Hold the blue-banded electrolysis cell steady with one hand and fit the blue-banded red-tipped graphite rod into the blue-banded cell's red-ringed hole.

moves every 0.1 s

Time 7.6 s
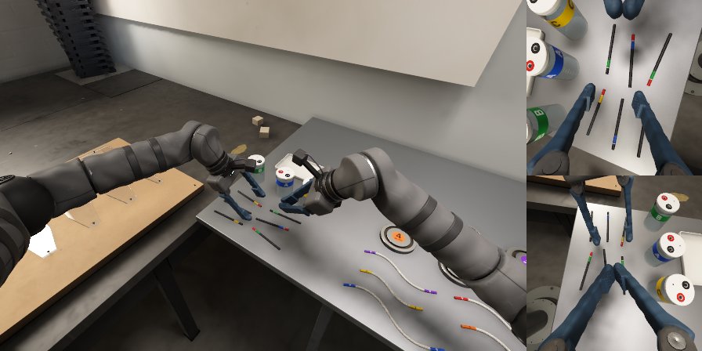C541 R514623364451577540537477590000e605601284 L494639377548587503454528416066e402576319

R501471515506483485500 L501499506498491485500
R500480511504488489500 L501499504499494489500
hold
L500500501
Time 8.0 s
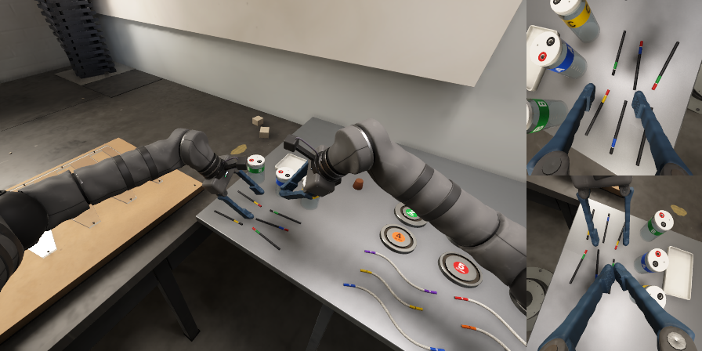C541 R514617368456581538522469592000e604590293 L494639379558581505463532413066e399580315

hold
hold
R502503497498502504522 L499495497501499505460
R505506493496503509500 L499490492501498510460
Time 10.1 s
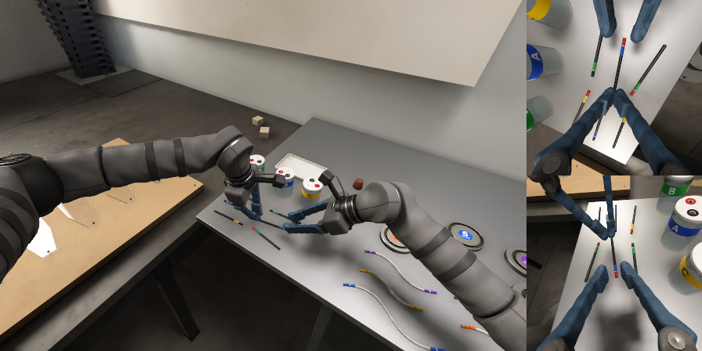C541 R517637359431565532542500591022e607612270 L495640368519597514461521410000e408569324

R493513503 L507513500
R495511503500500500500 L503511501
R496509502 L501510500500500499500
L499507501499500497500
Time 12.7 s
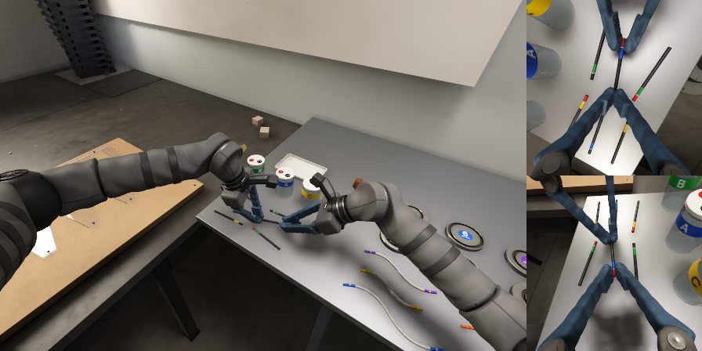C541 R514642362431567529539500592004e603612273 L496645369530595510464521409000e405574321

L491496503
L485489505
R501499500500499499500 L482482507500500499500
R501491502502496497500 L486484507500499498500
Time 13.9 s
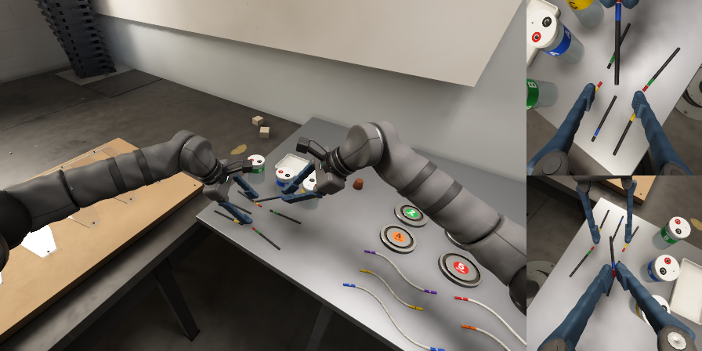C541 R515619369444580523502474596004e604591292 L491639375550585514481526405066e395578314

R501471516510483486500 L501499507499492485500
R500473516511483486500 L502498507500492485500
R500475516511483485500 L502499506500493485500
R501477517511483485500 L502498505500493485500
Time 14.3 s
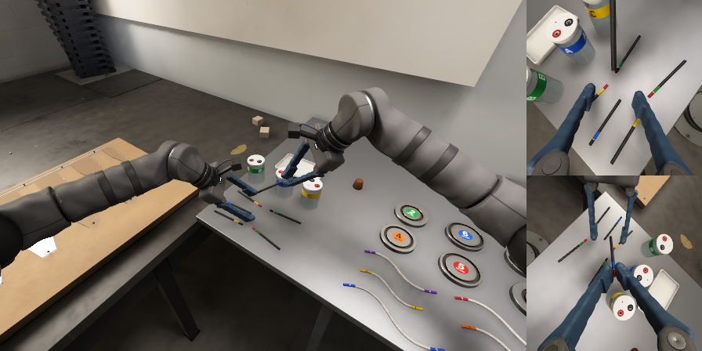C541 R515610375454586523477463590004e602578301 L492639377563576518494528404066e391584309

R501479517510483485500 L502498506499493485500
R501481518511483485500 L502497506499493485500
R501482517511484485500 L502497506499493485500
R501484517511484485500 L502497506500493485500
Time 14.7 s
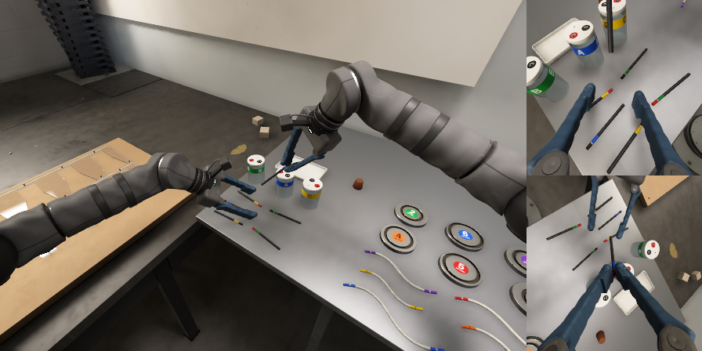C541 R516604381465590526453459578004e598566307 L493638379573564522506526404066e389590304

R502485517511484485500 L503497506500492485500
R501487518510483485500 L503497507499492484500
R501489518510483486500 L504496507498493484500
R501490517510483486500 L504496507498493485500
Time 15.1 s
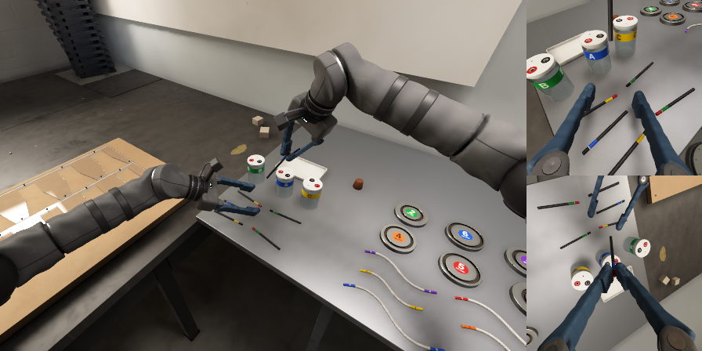C541 R516600386474592530435460564004e593557310 L494637381581552527518523404066e388596299

R501492516511483486500 L505495508498493485500
R501493516511483485500e489487505 L506495508498493485500
R500494516511483485500 L507494510498493485500
R501495516511483485500 L511494511497493486500
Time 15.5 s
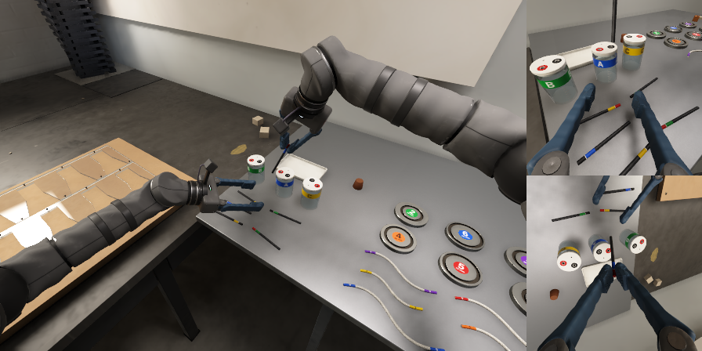C541 R516597392484591538415467542004e589552312 L496635385587537533530515406066e391603295

R501496516511483486500 L514494514496493486500
R501497515511483486500 L519494516494493488500
R500498514511484486500 L521495518494494490500
R501498512510486487500 L520496516495495493500
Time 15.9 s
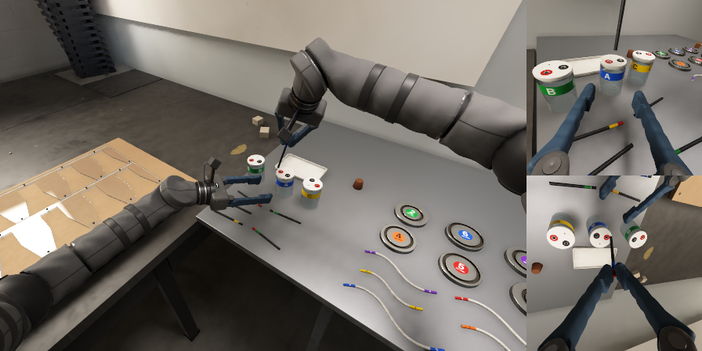C541 R517596397491588547404479520004e587548313 L502633390589527538538504408066e398608295

R500500510508488489500 L516497513496496496500
R500500506505492493500 L510499508
R500500503
hold
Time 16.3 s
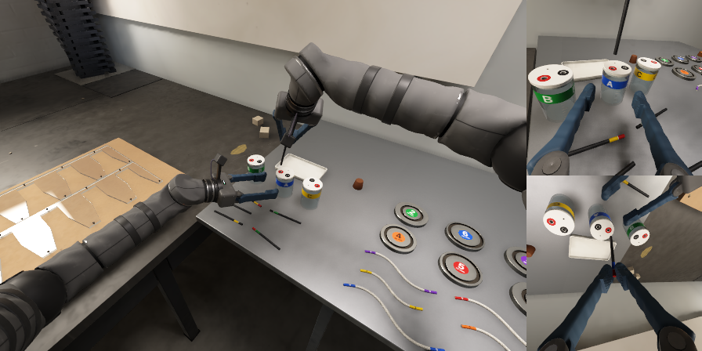C541 R517596399493586551402486510004e586546313 L506632392588526539541500409066e403609297

L500500500500500500500
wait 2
R500501500 L510503504
R500503500 L520506509
R500505500 L533509514
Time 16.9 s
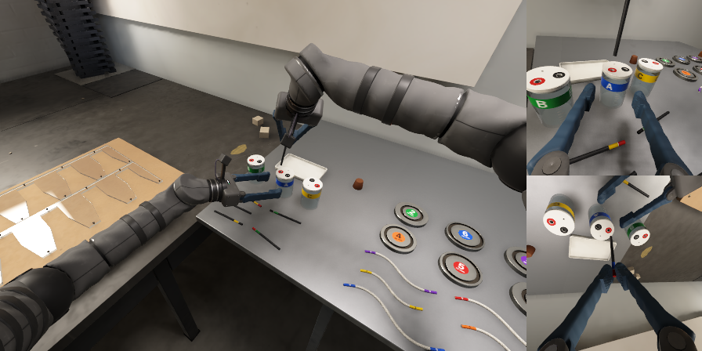C541 R517597399493586551402486511004e586547313 L508633394588526539540500409066e405609298

R500507500500500501500 L536511517
R500507500 L532509515
R501507501 L524507511500499500494
R501506501 L513504506
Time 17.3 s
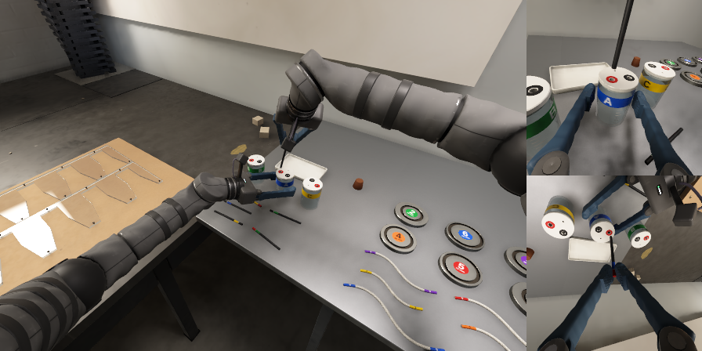C541 R517599399492586551402485511004e586548313 L520636399588526539540500409066e417610303

R500505501 L506503503
R500503500
R500501500499500500500
hold
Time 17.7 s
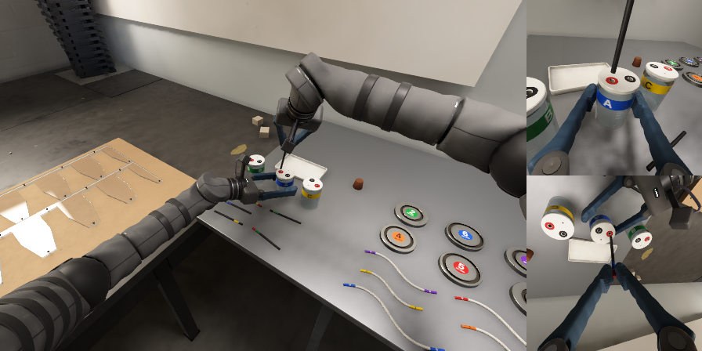C541 R517600400492586551402485511004e586549313 L521637399588526540541500409060e418610304

R500500500 L500500500500500500489
hold
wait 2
R500505500
R500509499501500500500
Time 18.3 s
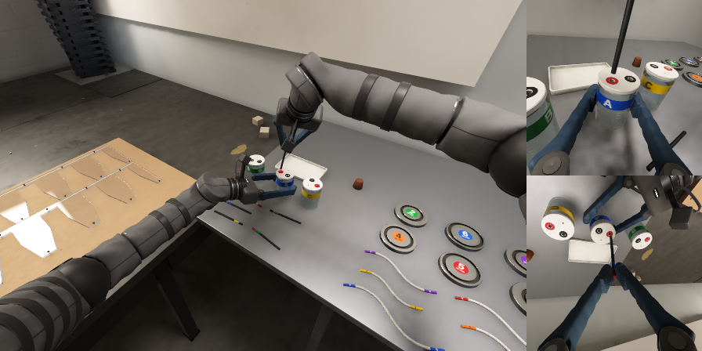C541 R517601400492586550402485511004e586549313 L521637399588526540541500409052e418610304

R500510499
R500508500
R501505500
R500504501500500499500
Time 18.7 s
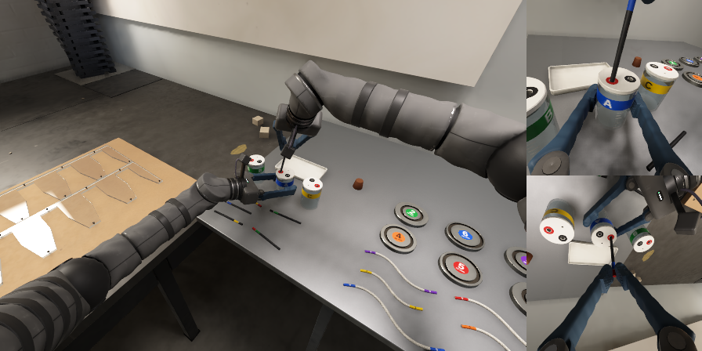C541 R517603399492586551402485511004e587551313 L521637399588526540541500409052e418610304

R494503501499500492500
R489502501498500486500
R488501500498500486500
hold
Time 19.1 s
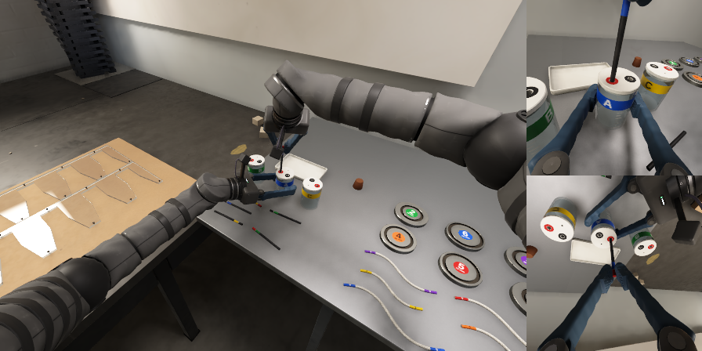C541 R514604400504587549401498510004e578547315 L521637399588526540541500409052e418610304

R499499500500500497500
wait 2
R500500500
R500503500
R500508500
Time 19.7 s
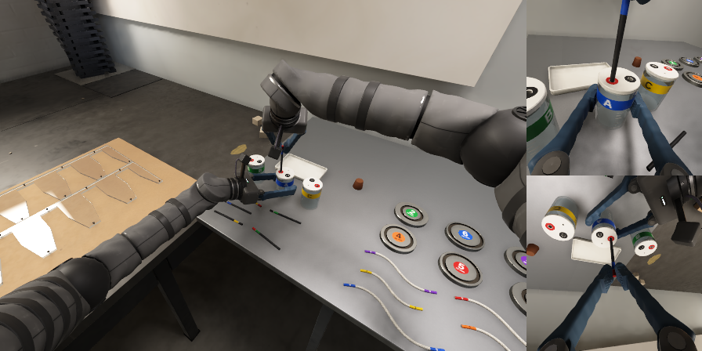C541 R514604400505587549401499510004e577546316 L521637399588526540541500409052e418610304

R500517500
R500526500
R500532500
R500534500
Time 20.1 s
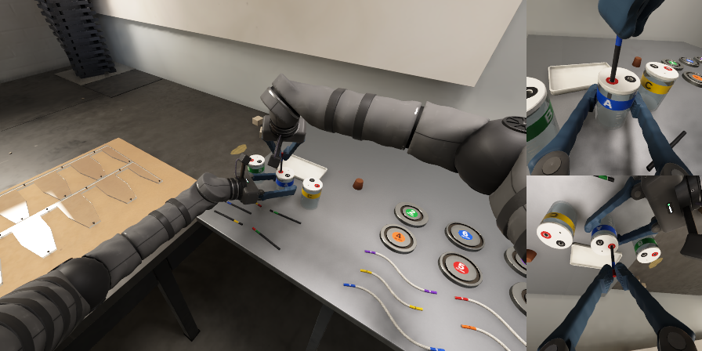C541 R514612400505587549401499511004e576550316 L521637399588526540541500409052e418610304

R499531499e498512500
R499526500e498507500
R500519500e498503500
R500514500
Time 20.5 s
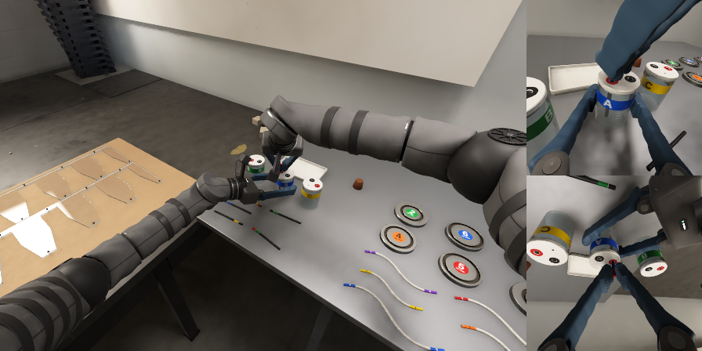C541 R514621400505587549401499510004e575554316 L521637399588526540541500409052e418610304

R500509500
hold
hold
R500502500500500500514
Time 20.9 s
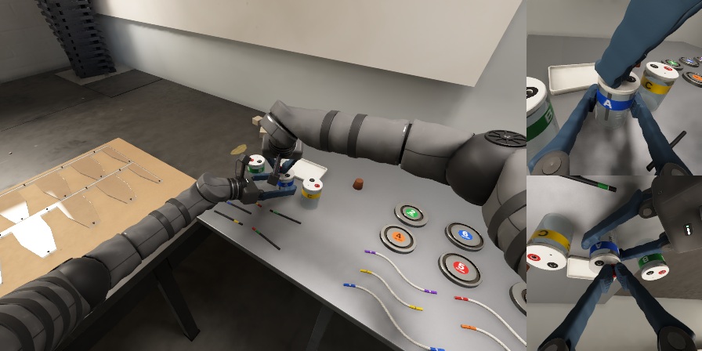C541 R514623400505587550401499510004e575554316 L521637399588526540541500409052e419610304

R501501500
hold
R501499500 L500500500500500500514
R501499500 L500500500
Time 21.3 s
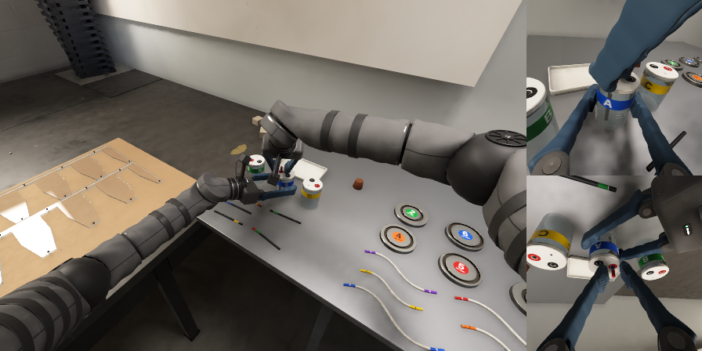C541 R514623400505587550401499510020e575554316 L521637399588526540541500409052e419610304

R500497500
R500490497
R499481493
R499469486
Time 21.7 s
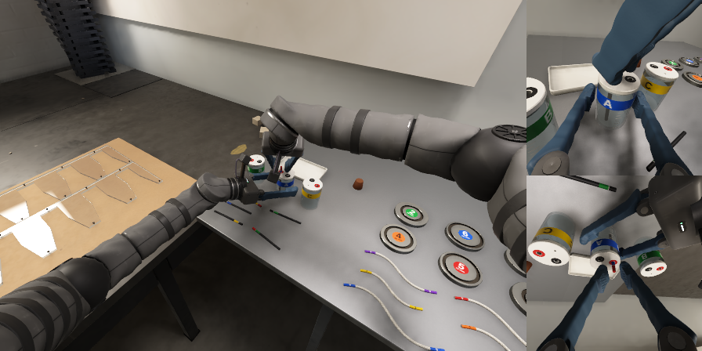C541 R514619398505587550401499511020e576552316 L521637399588526540541500409066e419610304

R498460479 L498499499
R498456472 L491497496
R497459467 L482495491
R498467468 L469490486
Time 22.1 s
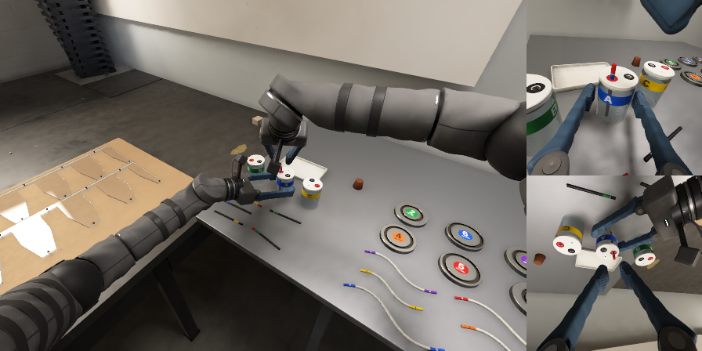C541 R513605389504586550401499510020e581542315 L517636398588526540541500409066e416610303

R498475471 L460484482e459498482
R499485481 L456476481
L459472480
L467472485
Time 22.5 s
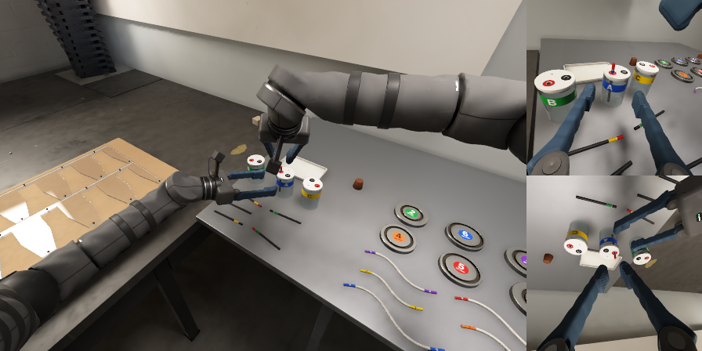C541 R512600383504587550401499510020e584537313 L503628391588526540542500409066e401608297

L477478489
L487485494
hold
hold
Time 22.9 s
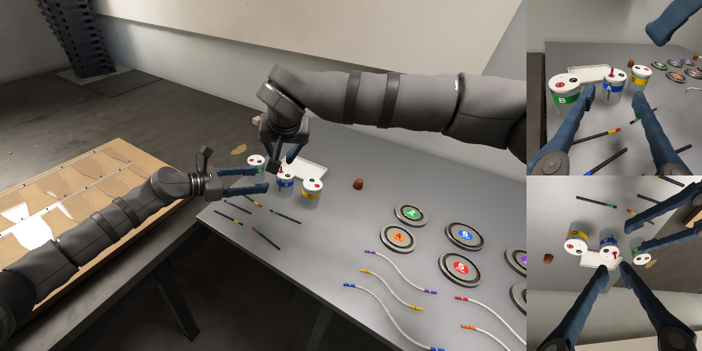C541 R512600383505587550401499510020e584537313 L498623389588526540541500409066e394605294

hold
hold
hold
hold
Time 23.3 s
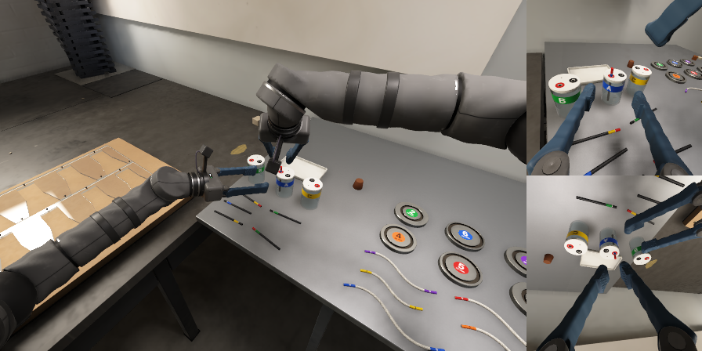C541 R512600383505587550401499511020e584537313 L498623389588526540541500409066e394605294

hold
hold
hold
hold
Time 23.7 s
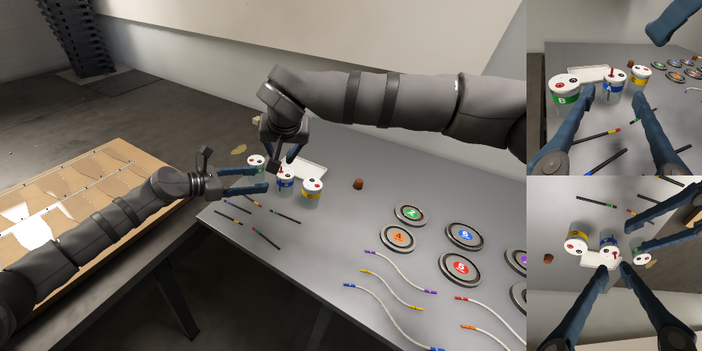C541 R512600383505587550401499511020e584537313 L498623389588526540541500409066e394605294

done
